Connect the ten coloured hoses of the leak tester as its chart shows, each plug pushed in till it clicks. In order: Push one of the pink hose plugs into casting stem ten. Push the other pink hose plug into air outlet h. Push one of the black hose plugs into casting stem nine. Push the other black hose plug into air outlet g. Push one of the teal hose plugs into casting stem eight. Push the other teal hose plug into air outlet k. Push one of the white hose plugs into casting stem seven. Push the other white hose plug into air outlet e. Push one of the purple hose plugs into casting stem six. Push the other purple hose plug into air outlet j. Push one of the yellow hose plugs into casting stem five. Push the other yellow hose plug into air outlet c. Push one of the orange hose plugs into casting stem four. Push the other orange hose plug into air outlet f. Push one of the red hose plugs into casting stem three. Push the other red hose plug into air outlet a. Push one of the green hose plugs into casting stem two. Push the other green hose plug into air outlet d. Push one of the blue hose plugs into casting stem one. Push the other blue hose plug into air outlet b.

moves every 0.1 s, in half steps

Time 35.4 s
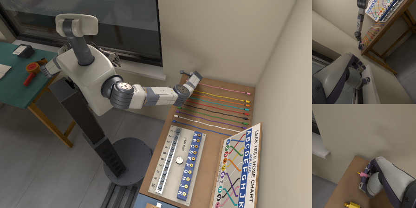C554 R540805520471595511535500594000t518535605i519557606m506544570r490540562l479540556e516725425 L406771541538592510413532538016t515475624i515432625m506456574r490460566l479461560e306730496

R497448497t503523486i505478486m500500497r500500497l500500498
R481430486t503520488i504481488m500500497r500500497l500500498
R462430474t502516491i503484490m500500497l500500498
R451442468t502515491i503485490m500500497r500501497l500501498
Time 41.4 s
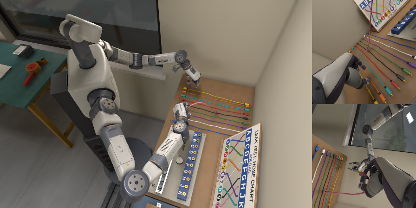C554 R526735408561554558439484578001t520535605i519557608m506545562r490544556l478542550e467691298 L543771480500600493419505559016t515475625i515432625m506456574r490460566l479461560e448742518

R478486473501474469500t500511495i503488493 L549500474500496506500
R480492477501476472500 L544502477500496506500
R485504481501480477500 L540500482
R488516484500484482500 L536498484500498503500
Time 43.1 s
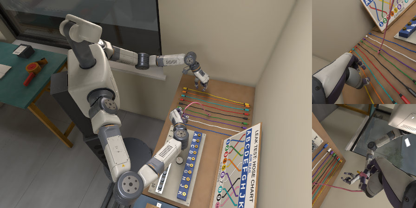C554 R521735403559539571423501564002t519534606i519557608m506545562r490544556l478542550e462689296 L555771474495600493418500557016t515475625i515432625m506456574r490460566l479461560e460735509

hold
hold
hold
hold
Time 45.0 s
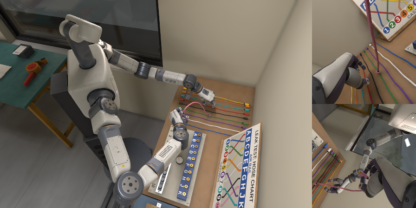C554 R521735403559539571423501564002t519534606i519557608m506545562r490544556l478542550e462689296 L567783444522597494414522545016t515475625i515432625m506456574r490460566l479461560e461740492

L501554469e511490491
R500500500 L497544473e509492492
L494532473e508492494
L493522475e507494495
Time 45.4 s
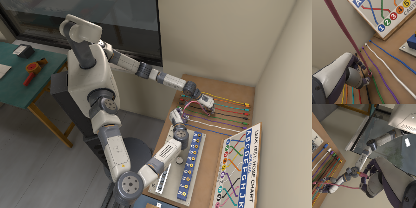C554 R521735403559539571423501564002t518534606i519557608m506545563r490544556l478542550e462689296 L566792439523597494414523545016t515475625i515432625m506456574r490460566l479461560e463739491

L493514481e504496495
hold
hold
hold
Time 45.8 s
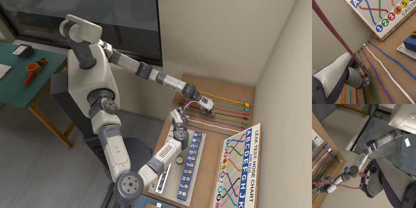C554 R521735403559539571423501564002t518534606i519557608m506545563r490544556l478542550e462689296 L566793437523597494414523545016t515475625i515432625m506456574r490460566l479461560e463738490

L500502500
hold
hold
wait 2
L497500500498500496500
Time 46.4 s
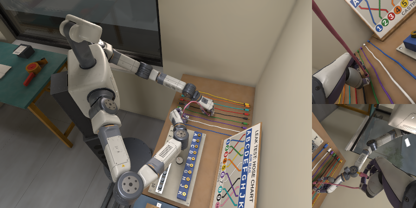C554 R521735403559539571423501564002t518534606i519557608m506545563r490544556l478542550e462689296 L566793437523597494414523545016t515475625i515432625m506456574r490460566l479461560e463738490

L494500500498502493500e493506517
L492500501497502492500
L493500502498502493500e496502520
L494502500497502495500
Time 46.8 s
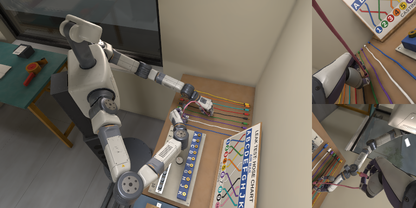C554 R521735403559539571423501564002t518534606i519557608m506545563r490544556l478542550e462689296 L565793437527596492415528545016t515475625i515432625m506456574r490460566l479461560e461740493

L499500502500502494500
L499502502500500497500
hold
L500500500
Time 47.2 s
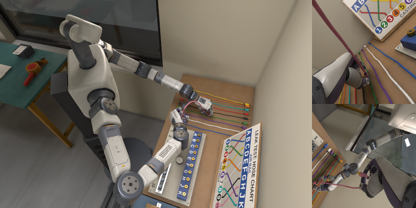C554 R521735403559539571423501564002t518534606i519557608m506545563r490544556l478542550e462689296 L564793437530595492416530546016t515475625i515432625m506456574r490460566l479461560e461740494

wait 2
Rt502511495i503488492 Lt501494500i500505500
hold
Lt500494500i500505500
Lt500495500i500505500
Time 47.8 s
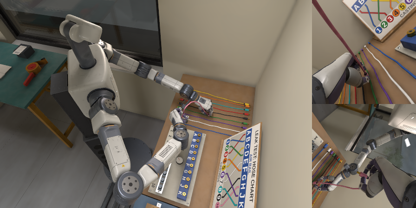C554 R521735403559539571423501564002t518534606i518557607m506545563r490544556l478542550e462689296 L564793437530595492416530546008t515470625i515436626m506456574r490460566l479461560e461740494

Lt499495500i500505500
Lt500495500i501506500
Lt500495500i501506500
Lt500495500i500506500
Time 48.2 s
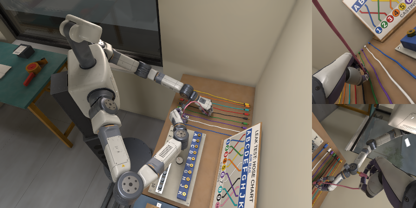C554 R521735403559539571423501564002t518534606i519557607m506545563r490544556l478542550e462689296 L564793437530595492416530546000t515464625i516442626m506456574r490460566l479461560e461740494

Lt500495500i500506500
Lt501496498i501505498r500500499l500500499
Lt501488496i502512496m500500497r500500497l500500497
Lt501484495i503516495l501500497
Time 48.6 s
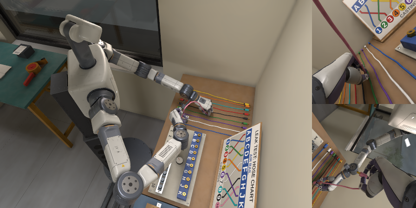C554 R521735403559539571423501564002t518534606i519557607m506545563r490544556l478542550e462689296 L564793437530595492416530546000t515463625i516444626m506456574r490460565l478461559e461740494

R503506508501504498500 L500488500m500500497r500500497
R506516524501510498500 L500468500i502516494m500500497r500500497l501499497
R509530545503516497500 L497440500497500503500t502488497i501511496m500500497r500500497
R514540563504524495500e528558522 L495416503492498512500t502490497i501509497m500500497r500500497
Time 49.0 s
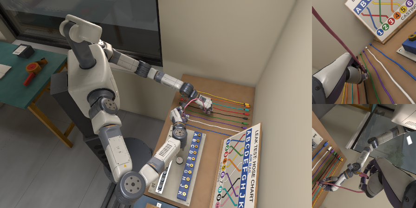C554 R522738407563538568427501568002t518534606i519557607m506545563r490544556l478542550e464692297 L564788437529595492416530545000t514461625i516445626m506456569r490460561l479460555e461739496

R516548576504528495500t501513494i503487492e532576531 L490410505486494519500m500500497r500499497l500500498
R518550580504532495500t502516492i504484490e542572540 L485422505482492527500m500500497l500499498
R518548582505532494500t502519489i504482487 L480438504481492531500
R518542577505530494500t503522487i505480484 L482460505481494531500r499499499
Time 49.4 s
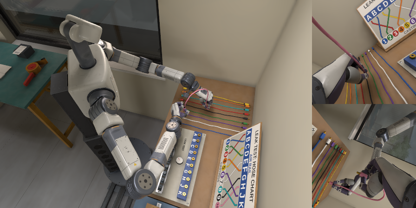C554 R526748421577534555442501581002t518534606i519557607m506545563r490544556l478542550e473705304 L561772437514597482410520539000t514461625i516445627m506456566r491459559l479459553e463735501

R516540570505528494500t503524485i505478482 L485472505482494529500
R515540564502526494500t504525484i506477481e577512567 L485484505482494527500
R512542562501526496500e571520573 L485482505482492527500
R514538557501524496500e557528572 L485486505484494524500
